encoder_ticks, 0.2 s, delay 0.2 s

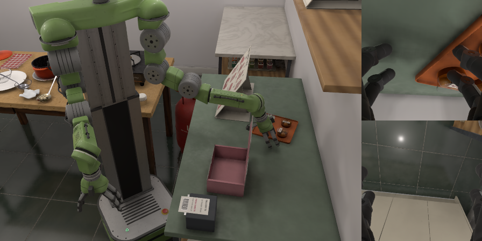R joints 9 -26 86 46 45 -128 -24, 481 -265 129, 5 -2 -100, 50 87 1, 126, tips 19 -74 146, 18 74 147, -18 74 146, -18 -74 147. L joints 46 -3 59 30 12 -70 -56, 452 621 26, 23 39 -89, -85 52 1, 73, tips 19 45 146, 18 -44 146, -18 -44 147, -18 44 147. Torso joints 775. Base. Camera 1316 -349 1098, -70 37 -61, 49 87 -4
2154,1748,3021,2571,2558,596,1772,126,19,-74,146,18,74,147,-18,74,146,-18,-74,147,2572,2012,2721,2387,2189,1246,1411,73,19,45,146,18,-44,146,-18,-44,147,-18,44,147,775,0,0,2048

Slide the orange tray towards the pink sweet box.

2155,1747,3022,2572,2559,596,1772,126,19,-74,147,18,74,146,-18,74,146,-18,-74,146,2566,1975,2774,2407,2231,1197,1390,69,19,41,146,18,-45,147,-18,-45,147,-18,44,147,775,0,0,2048
